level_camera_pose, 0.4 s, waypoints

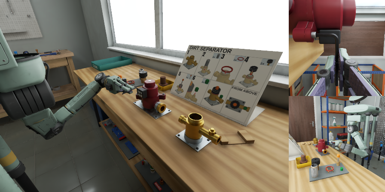R -94 277 624, 71 0 -70, 0 -100 0, 4. Base. Camera 390, -3 45 89, 100 7 0
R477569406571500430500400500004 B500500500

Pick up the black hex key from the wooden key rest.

R477569406571500430500400500000 B499500500
